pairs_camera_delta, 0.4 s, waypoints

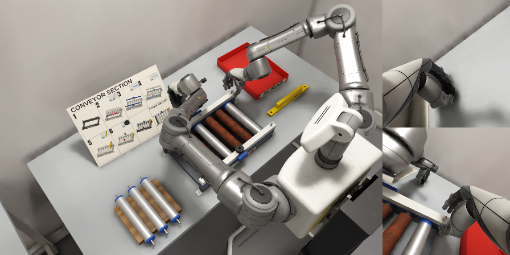R 187 -172 1565, -8 63 77, -60 -65 47, 39, tips 14 23 134, 25 78 135, 6 78 135, -12 79 132. L -57 -146 1679, 3 58 82, 64 61 -46, 29, tips 15 -27 134, 25 -72 135, 6 -73 136, -11 -68 131. Base. Camera 1303, -3 -58 -82

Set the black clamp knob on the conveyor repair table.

R: position x=-5 y=+2 z=+3 rotation rx=-0.6 ry=-2.6 rz=-1.8 grip=-1 thumb thumb_x=+0 thumb_y=+0 thumb_z=+0 | L: position x=+0 y=+0 z=+0 grip=-15 thumb thumb_x=-2 thumb_y=-12 thumb_z=-3 index index_x=-1 index_y=+5 index_z=-1 middle middle_x=+0 middle_y=+8 middle_z=-3 | base forward=+0 left=+0 turn_left=+0.0
